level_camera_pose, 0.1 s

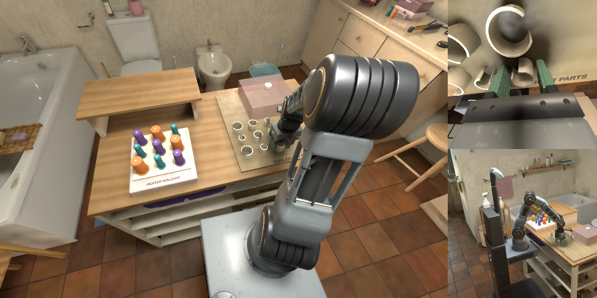R 218 583 429, -1 100 -1, 97 1 23, 49. Base. Camera 620, 0 82 57, 100 0 0
R555646357499600499597501523049 B500500500

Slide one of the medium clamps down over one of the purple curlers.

R555646357499600500597501523009
